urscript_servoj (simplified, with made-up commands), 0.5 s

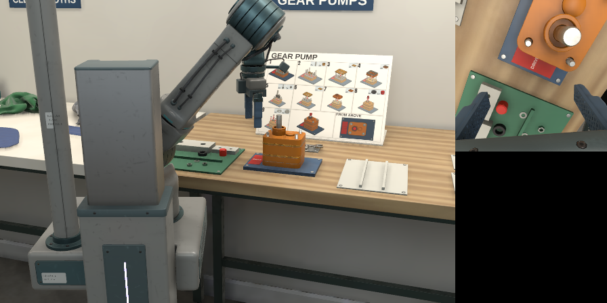R joints -72 -41 -85 116 -44 74 81, 363 -255 125, 0 -1 -100, -98 -21 0, 96. Torso joints 448. Camera -1068 -212 492, 95 2 -31, 2 -100 -1
servoj([-1.2548, -0.7221, -1.4802, 2.0292, -0.7618, 1.2891, 1.4195])
rq_move(33)
set_torso([0.448])

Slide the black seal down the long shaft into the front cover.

servoj([-1.5320, -0.8138, -1.4728, 2.1658, -0.8712, 1.2436, 1.1689])
set_torso([0.447])
